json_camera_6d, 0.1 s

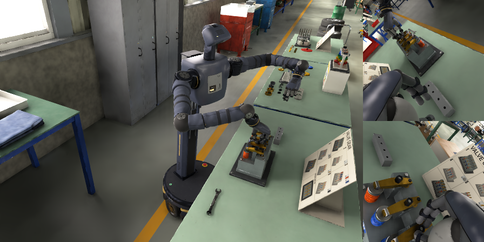R 407 106 1365, -3 85 52, 98 -7 17, 10, tips 16 36 123, 23 61 124, 6 61 124, -10 40 65, -21 39 59. L 684 -149 1675, -2 85 52, 62 -40 67, 23, tips 15 -27 124, 24 -66 125, 6 -66 125, -9 -40 66, -21 -39 59. Base. Camera 1823, 3 -85 -53
{"right": {"position": [0.407, 0.106, 1.365], "rotation": [-0.177, -0.520, 0.836, 0.984, -0.068, 0.166], "gripper": 0.010, "thumb": [0.016, 0.036, 0.123], "index": [0.023, 0.061, 0.124], "middle": [0.006, 0.061, 0.124], "ring": [-0.010, 0.040, 0.065], "little": [-0.021, 0.039, 0.059]}, "left": {"position": [0.684, -0.149, 1.675], "rotation": [-0.781, -0.344, 0.522, 0.624, -0.396, 0.673], "gripper": 0.023, "thumb": [0.015, -0.027, 0.124], "index": [0.024, -0.066, 0.125], "middle": [0.006, -0.066, 0.125], "ring": [-0.009, -0.040, 0.066], "little": [-0.021, -0.039, 0.059]}, "base": [0.000, 0.000, 0.000]}

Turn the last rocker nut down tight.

{"right": {"position": [0.407, 0.106, 1.364], "rotation": [-0.525, -0.458, 0.718, 0.851, -0.253, 0.461], "gripper": 0.020, "thumb": [0.015, 0.028, 0.125], "index": [0.024, 0.064, 0.126], "middle": [0.006, 0.064, 0.126], "ring": [-0.010, 0.040, 0.066], "little": [-0.021, 0.039, 0.059]}, "left": {"position": [0.685, -0.148, 1.675], "rotation": [-0.781, -0.344, 0.522, 0.624, -0.396, 0.673], "gripper": 0.023, "thumb": [0.015, -0.027, 0.124], "index": [0.024, -0.066, 0.126], "middle": [0.006, -0.066, 0.125], "ring": [-0.009, -0.040, 0.066], "little": [-0.021, -0.039, 0.059]}, "base": [0.000, 0.000, 0.000]}
